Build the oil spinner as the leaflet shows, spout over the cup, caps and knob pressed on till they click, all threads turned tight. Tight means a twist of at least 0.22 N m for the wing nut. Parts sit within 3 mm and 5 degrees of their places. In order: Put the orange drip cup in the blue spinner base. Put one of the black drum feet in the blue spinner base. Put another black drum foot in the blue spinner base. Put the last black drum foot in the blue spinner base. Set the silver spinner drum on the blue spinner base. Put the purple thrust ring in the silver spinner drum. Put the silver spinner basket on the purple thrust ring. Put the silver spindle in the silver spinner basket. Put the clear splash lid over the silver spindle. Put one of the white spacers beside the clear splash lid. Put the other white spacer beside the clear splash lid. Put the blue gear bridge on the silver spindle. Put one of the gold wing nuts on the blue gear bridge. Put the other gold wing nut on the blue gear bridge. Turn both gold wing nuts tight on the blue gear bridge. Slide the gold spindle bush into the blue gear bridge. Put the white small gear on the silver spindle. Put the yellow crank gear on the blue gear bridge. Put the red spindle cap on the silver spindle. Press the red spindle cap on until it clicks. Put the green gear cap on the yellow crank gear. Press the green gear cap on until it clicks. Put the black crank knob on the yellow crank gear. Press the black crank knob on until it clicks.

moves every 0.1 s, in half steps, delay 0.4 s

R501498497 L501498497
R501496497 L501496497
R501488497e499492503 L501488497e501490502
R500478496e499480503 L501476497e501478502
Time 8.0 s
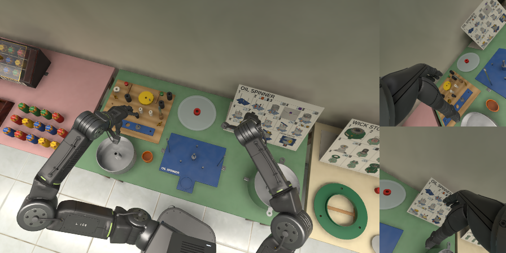C569 R563715332500600500548500588080t513490603i518589604m503590605r489590602l476588586e581676241 L447709331501600499452500412081t513510603i518411604m503410605r489410602l476412586e396687251

R500464496e499464503 L500464496e500464500
R502452495e498454501 L502452495e499454503
R503440496e498448501 L502440495e501446502
R503432496e496444502 L503432496e502442504
R501432497e496444502 L501430497e502440504
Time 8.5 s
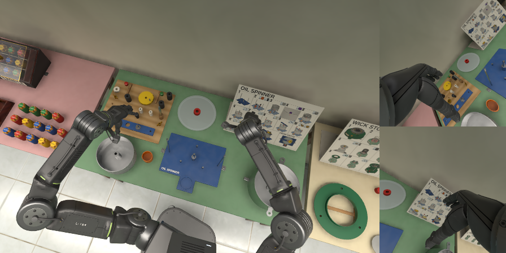C569 R563714332500600500548500588080t513490603i518589604m503590605r489590602l476588586e581674241 L447707331501600499452500412081t513510603i518411604m503410605r489410602l476412586e397686251

R501436497e496444502 L501434497e502442504
R500440496e497446504 L501440497e501444502
R500444496e499446503 L501444497e501446502
R500444496e499446503 L501444497e501444502
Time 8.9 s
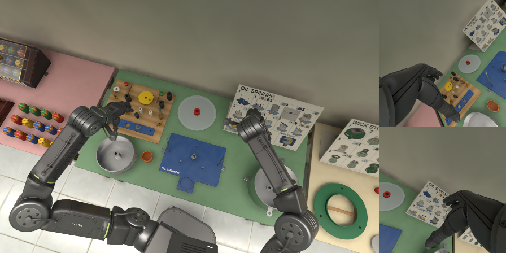C569 R563704332500600500548500588080t513490603i518589604m503590605r489590602l476588586e581664241 L447698331501600499452500412081t513510603i518411604m503410605r489410602l476412586e397675251

R503446496e499446503 L503444496e499444503
R503444496e499444503 L502442495e501444502
R503442496e499444503 L502440495e501444502
R501442497e499444503 L500442496e501444502
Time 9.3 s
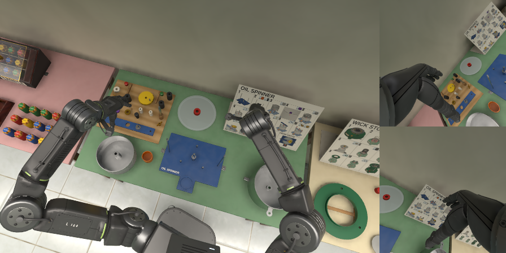C569 R563694332500600500548500588080t513490603i518589604m503590605r489590602l476588586e581655241 L447688331501600499452500412081t513510603i518411604m503410605r489410602l476412586e397666251

R500440496e499444503 L501442497e501442502
R500440496e499444503 L501442497e501442502
R500442496e498444501 L501442497e501442502
R503442496e498444501 L503442496e499444503
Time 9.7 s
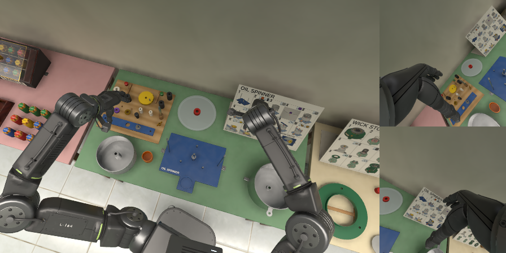C569 R563685332500600500548500588080t513490603i518589604m503590605r489590602l476588586e581646241 L447679331501600499452500412081t513510603i518411604m503410605r489410602l476412586e397657251

R503442496e496444502 L503440496e499444503
R503444496e499446503 L502442495e499444503
R501442497e499446503 L500442496e501444502
R500444496e499446503 L500444496e499444503
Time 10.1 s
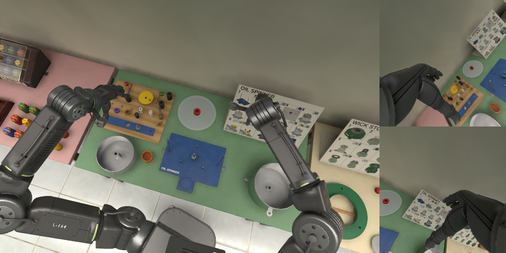C569 R563676332500600500548500588080t513490603i518589604m503590605r489590602l476588586e581637241 L447670331501600499452500412081t513510603i518411604m503410605r489410602l476412586e397648251

R500442496e499444503 L501442497e499444503
R500448496e499444503 L503446496e498444501
R503454496e501448502 L503454496e498448501
R503468496e501460502 L502468495e498460501
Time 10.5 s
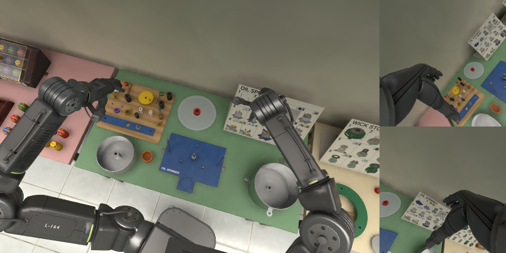C569 R563669332500600500548500588080t513490603i518589604m503590605r489590602l476588586e581630241 L447662331501600499452500412081t513510603i518411604m503410605r489410602l476412586e397641251

R503480496 L500480496
hold
hold
L501496497
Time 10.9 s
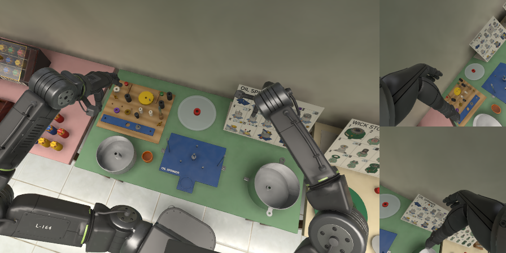C569 R563659332500600500548500588080t513490603i518589604m503590605r489590602l476588586e581620241 L447653331501600499452500412081t513510603i518411604m503410605r489410602l476412586e396631251

hold
hold
hold
B501502497
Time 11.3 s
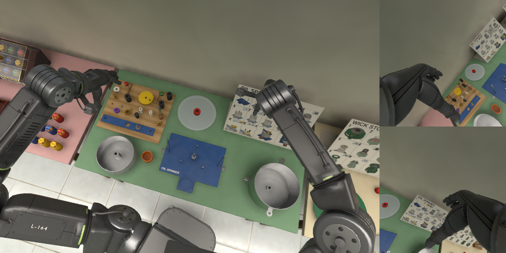C569 R563658332500600500548500588080t513490603i518589604m503590605r489590602l476588586e581618241 L447652331501600499452500412081t513510603i518411604m503410605r489410602l476412586e396630251

B505511487
B511523472
B517535458
B522542448
B524546442
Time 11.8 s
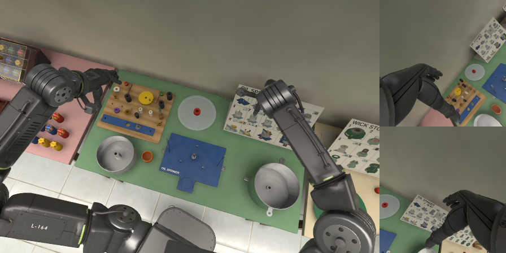C569 R564658332500600500549500587080t513490603i518589604m503590605r489590602l476588586e580618241 L449651332501600500451500413081t513510603i518411604m503410605r489410602l476412586e396630254

B524546442
B522542448
B518534458
B511523471
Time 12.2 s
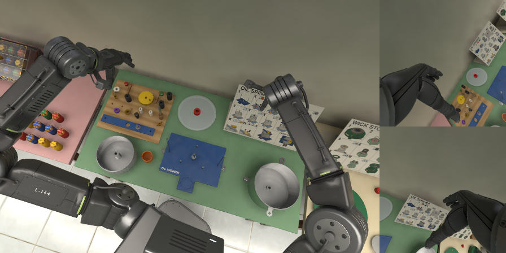C569 R571658336500600500559500581080t513490603i518589604m503590605r489590602l476588586e577619244 L456651350501600499441500419081t513510603i518411604m503410605r489410602l476412586e395630274

B505511486
hold
hold
hold
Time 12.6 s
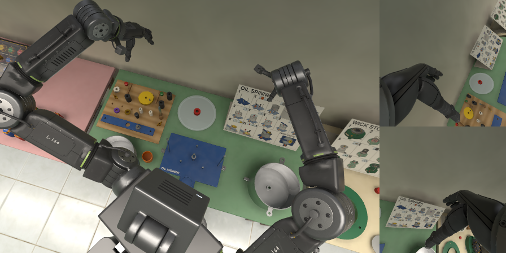C569 R580658343500600499570500571080t513490603i518589604m503590605r489590602l476588586e573618247 L468652373501600499430499428081t513510603i518411604m503410605r489410602l476412586e397629306

hold
hold
hold
hold
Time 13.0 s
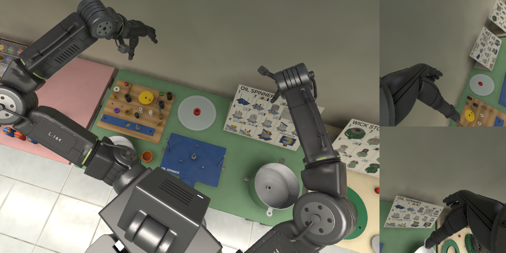C569 R581657340500600500571500570080t513490603i518589604m503590605r489590602l476588586e572618248 L469651372501600500429500429081t513510603i518411604m503410605r489410602l476412586e398630311

hold
hold
hold
hold
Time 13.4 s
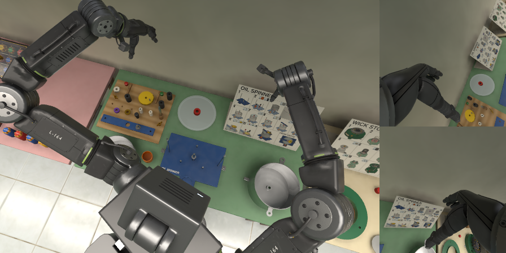C569 R581658342500600500571500570080t513490603i518589604m503590605r489590602l476588586e572618249 L469652374501600499429500429081t513510603i518411604m503410605r489410602l476412586e398630311

hold
hold
Li501500500r500506501l500501500
Lm501500500r500528499l501515506
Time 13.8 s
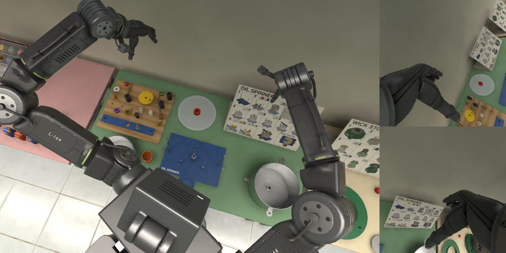C569 R581658341500600500571500570080t513490603i518589604m503590605r489590602l476588586e572618249 L469651373501600499429500429081t513510603i518411604m503410605r489410602l476412586e398630311

Li502500500r501552479l504541500
Lm502500500r502548457l506553479
Lr501528459l504538462
Lr500505475l501515465
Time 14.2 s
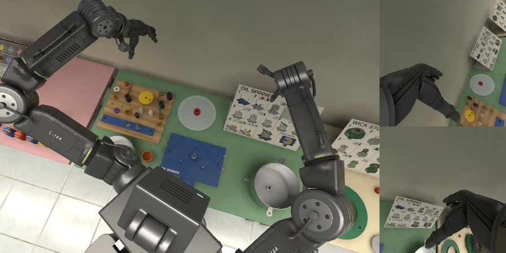C569 R581658342500600500571500570080t513490603i518589604m503590605r489590602l476588586e572618248 L469652373501600499429500429081t513510603i518411604m504410605r489419603l477416587e398630311

Lr500500491l500500483
Lr500500496l501500495
L499500494l501500498
L494508497r501500498
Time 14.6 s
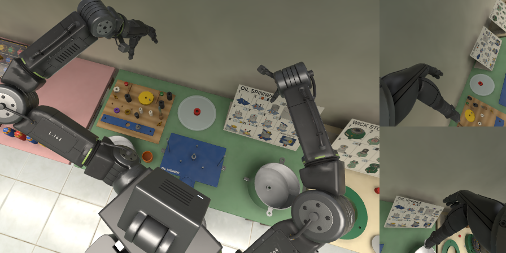C569 R581658341500600500571500570080t513490603i518589604m503590605r489590602l476588586e572618249 L469652373501600499429500429081t513511603i520411604m505410605r491467560l482468557e398630311

L486526503501502502500l500500498
L475550509500504504500e487518498
L464578513501508506500e483526493
L455604513500510509500
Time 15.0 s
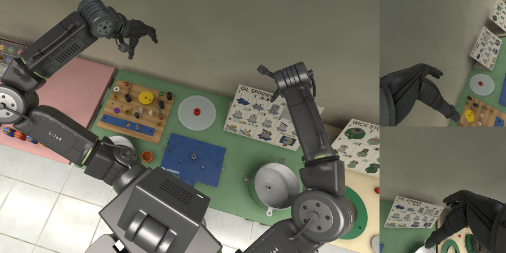C569 R581658341500600500571500570080t513490603i518589604m503590605r489590602l476588586e572618248 L469652373501600499429500429081t513511603i520411604m505410605r491467557l482467551e398630311

L452628508500514509500
L455648497500520509500e468558492
L462664484499526507500e469566494
L476674470498532505500e470572496
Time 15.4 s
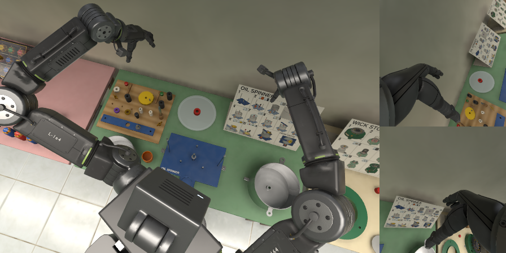C569 R581658342500600500571500570080t513490603i518589604m503590605r489590602l476588586e572618249 L464663376498600499427498432081t513511603i520411604m505410605r492466555l482467550e395634310

L491674455497536504500e474574498
L506666440498538501500e478574498
L521652429498538496500e481572499
L531634424499538494500e488568502
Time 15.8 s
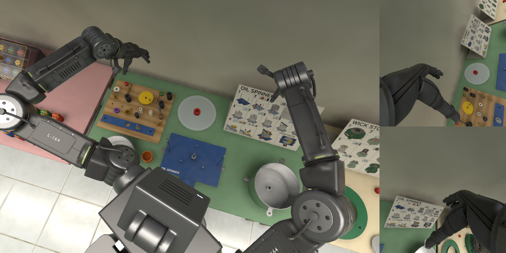C569 R581658341500600500571500570080t513490603i518589604m503590605r489590602l476588586e572618249 L458684376495600500421496439081t513511603i520411604m505410605r492466555l482467550e391641308

L536610423498536492500e489558501
L533586432498530492500e496548505
L529562445499524494500e495536503
R500498496 L522540461500516496500e497524504
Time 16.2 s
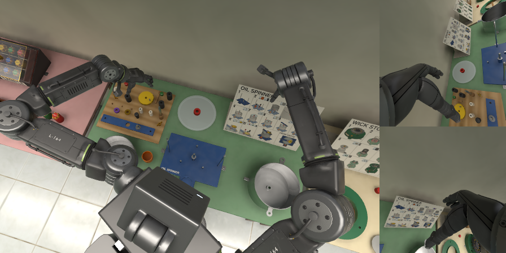C569 R581658342500600500571500570080t513490603i518589604m503590605r489590602l476588586e572618249 L458711367495600500410495457081t513511603i520411604m505410605r492466555l482467550e387652307

hold
hold
L501502493
hold
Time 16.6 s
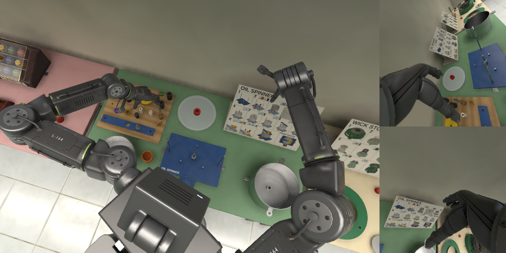C569 R581658341500600500571500570080t513490603i518589604m503590605r489590602l476588586e572618249 L464725357499600500404499473081t513511603i520411604m505410605r492466555l482467550e385662308

hold
hold
hold
hold
L500496496
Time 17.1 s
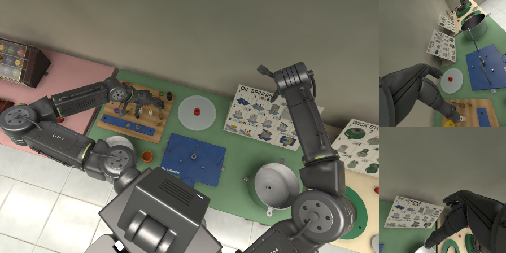C569 R581658341500600500571500570080t513490603i518589604m503590605r489590602l476588586e572618248 L465727355500600500403500474081t513511603i520411604m505410605r492466555l482467550e385662308

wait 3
L500498496
Le502482504
Le508458510
L502498495e517440518
L502498495499500498500e520432519
Le526432522
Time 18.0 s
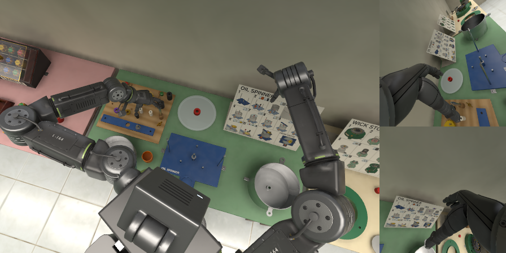C569 R581658341500600500571500570080t513490603i518589604m503590605r489590602l476588586e572618248 L465726355500600500403500474081t513511603i520411604m505410605r492466555l482467550e385662308

Le528432521
Le530436522
L500500496t500498500i500504501m500502500e530444522
L498514488t500495501i500507501m500505500e525460521
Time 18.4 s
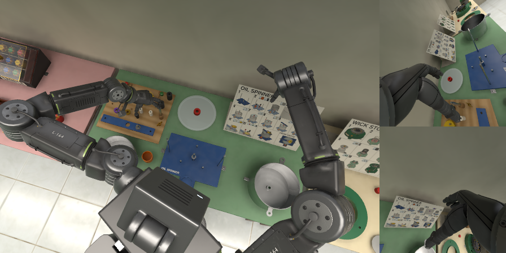C569 R581658341500600500571500570080t513490603i518589604m503590605r489590602l476588586e572618248 L465726355500600500403500474081t513511603i520411604m505410605r492466555l482467550e388652310

L496534477m500505500
L493564458t500495501m500505500
L489590442500502500500t500494501i500501500m500502500
L485608431t500484502i500506501m500506501r500500498l500500499
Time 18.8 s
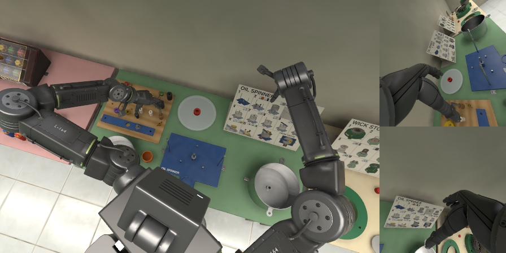C569 R581658341500600500571500570080t513490603i518589604m503590605r489590602l476588586e572618248 L464726355500600500403500474081t513510603i520412605m505411605r492466555l482467550e391644312

L484618425499502498500t500498500i500501500m500501500r499500500l501500500
L485622422t500503499i500499500m500501500
L484624420t500507499r500500501l500500501
L482624421
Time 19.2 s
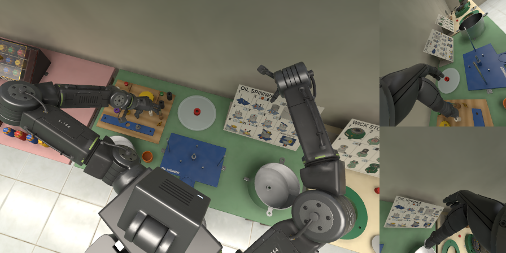C569 R581658341500600500571500570080t513490603i518589604m503590605r489590602l476588586e572618248 L463737349500600500403500474073t513503605i520418605m505417605r492466555l482467550e396641319

L479626420
L479624420
L479626420
L484626433
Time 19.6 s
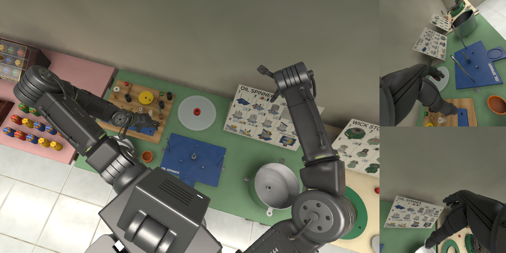C569 R581658341500600500571500570080t513490603i518589604m503590605r489590602l476588586e572618248 L461754339501600499403501475071t513502605i520419606m505418605r491466555l482467550e403645331

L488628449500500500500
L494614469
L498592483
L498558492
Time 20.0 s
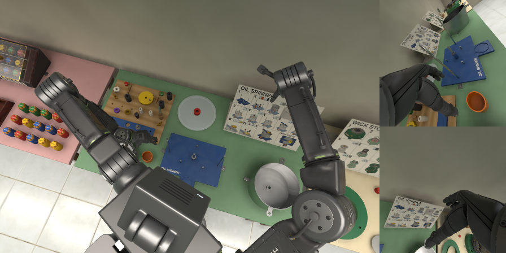C569 R580658341500600500571500570080t513490603i518589604m503590605r489590602l476588586e572618248 L457777326500600500403500475072t513503605i520418606m505418605r492466555l482467550e404670336

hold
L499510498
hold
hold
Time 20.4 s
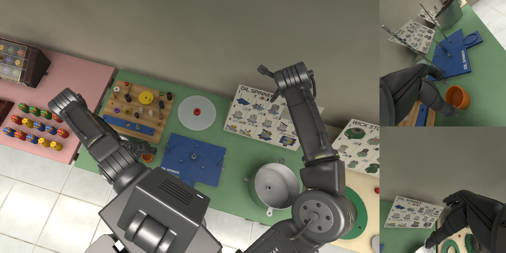C569 R581658341500600500571500570080t513490603i518589604m503590605r489590602l476588586e572618248 L456795321501600500403501475072t513503605i520418606m505418605r492466555l482467550e404686334

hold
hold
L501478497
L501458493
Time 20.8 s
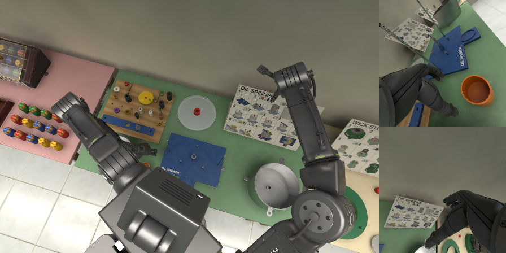C569 R581658341500600500571500570080t513490603i518589604m503590605r489590602l476588586e572618248 L456797321501600500403500475072t513503605i520418606m505418605r492466555l482467550e404687333

L497444481
L493446463
L488470436
L484498417
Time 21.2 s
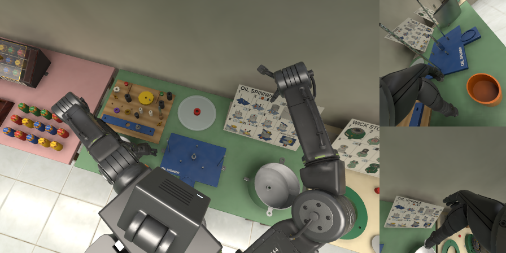C569 R581658341500600500571500570080t513490603i518589604m503590605r489590602l476588586e572618248 L456797321500600500403500475072t513503605i520418606m505418605r492466555l482467550e404687334

L482522414
L485532424
L489540447
L495542471
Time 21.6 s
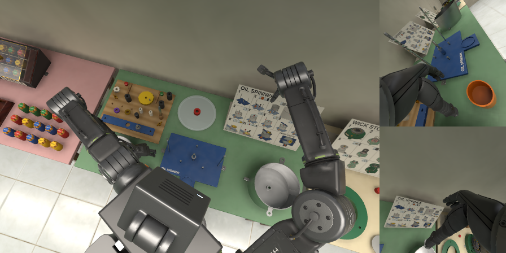C569 R581658341500600500571500570080t513490603i518589604m503590605r489590602l476588586e572618248 L455789315500600500403500475072t513503605i520418606m505418605r492466555l482467550e403682334

L497532486
hold
hold
L501502497
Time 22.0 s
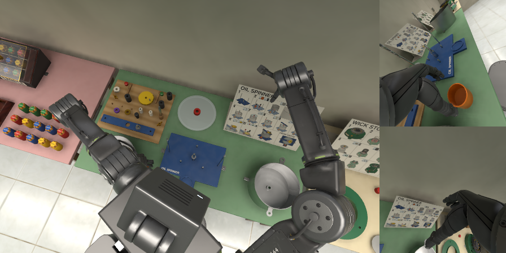C569 R580658341500600500571500570080t513490603i518589604m503590605r489590602l476588586e572618249 L452794304500600500403500475072t513503605i520418606m505418605r492466555l482467550e403690331

hold
hold
L499516498503498501500t500496500i500504500m500505500
L499532498e510530497
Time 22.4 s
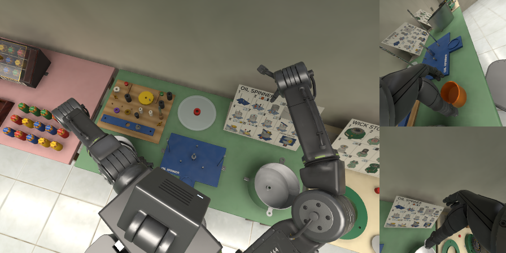C569 R581658341500600500571500570080t513490603i518589604m503590605r489590602l476588586e572618249 L452797303500600500403500475072t513503605i520418606m505418605r492466555l482467550e403692330

L499540498t500496500i500504500m500505500e511534494
L499534498501500502500t500496500i500504500m500505500
L499520498t500496500i500504500m500505500
L501510497t500496500i500504500m500505500
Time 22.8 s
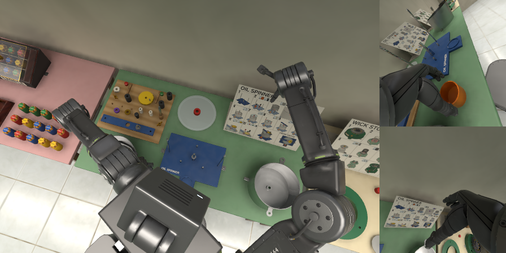C569 R581658341500600500571500570080t513490603i518589604m503590605r489590602l476588586e572618249 L452800303500600500403500475066t513500605i520421606m505422605r492466555l482467550e403694330

Lt500496500i500504500m500505500
Lt500496500i500504500m500505500
Lt500496500i500504500m500505500
Lt500501500i500504500m500500499
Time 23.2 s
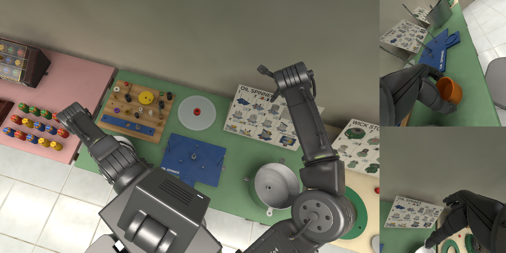C569 R581658341500600500571500570080t513490603i518589604m503590605r489590602l476588586e572618249 L452804303500600501403500475056t513496605i520426606m505428605r492466555l482467550e404697329

Li500504500m500499500
Lt500497500i500500499m500502500
L499488498t500490500i500502500m500505500r500500499l501500499
L499468498t501483499i500504500m500508499r500500497l501500498
L504452495t501483499i500507500m500508498
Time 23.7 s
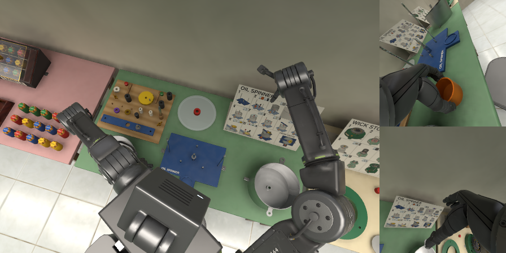C569 R581658341500600500571500570080t513490603i518589604m503590605r489590602l476588586e572618249 L452804303499600501403500475053t513495605i520430606m505430605r492466555l482467550e404697329

L514448492i499508499m500510498l501500498
L536454487r500500498l501500498
L567468481r500500498
L597478474r500500498l500500498
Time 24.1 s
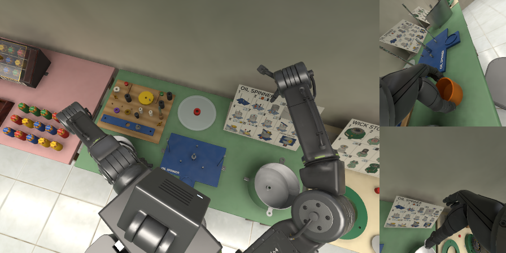C569 R581658341500600500571500570080t513490603i518589604m503590605r489590602l476588586e572618249 L452803303499600501403500475051t513493605i520430605m505430606r492466554l482467549e404696329

L619484467499500498500
L630484463m500509498r500500498l500500498
L634484461
L634484461
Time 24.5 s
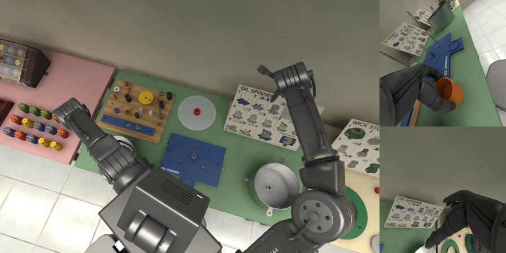C569 R581658341500600500571500570080t513490603i518589604m503590605r489590602l476588586e572618249 L458795302499600501403499475050t513493605i520431605m505431605r492467551l483467547e405694331

L636484462t500484498r500499498l500499499
L632486462
L628486464501500497500
L608492468
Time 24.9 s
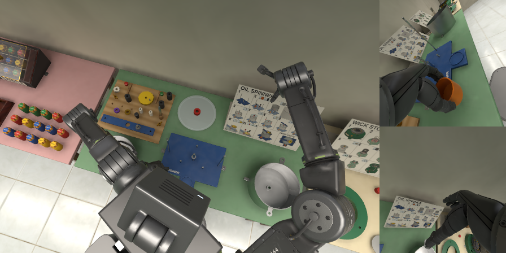C569 R581658341500600500571500570080t513490603i518589604m503590605r489590602l476588586e572618249 L479793296500600500403500474050t513493605i520431605m505431605r492467549l483467545e411706329

L582504475
L552520483r499499499l500499499
L528536489
L511538494
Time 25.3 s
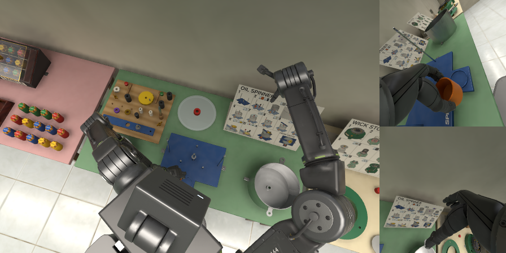C569 R581658341500600500571500570080t513490603i518589604m503590605r489590602l476588586e572618249 L500791290500600500403500475050t513493604i520431605m505431605r492466548l482466544e423720327

L503526496500500500500
hold
hold
hold
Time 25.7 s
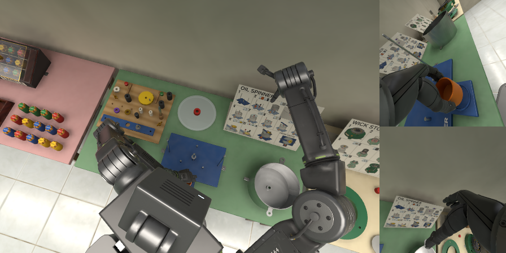C569 R581658341500600500571500570080t513490603i518589604m503590605r489590602l476588586e572618249 L508795288500600500403500475050t513493604i520431605m505431605r491465547l482465543e429725324

L499500498
hold
hold
L499500498
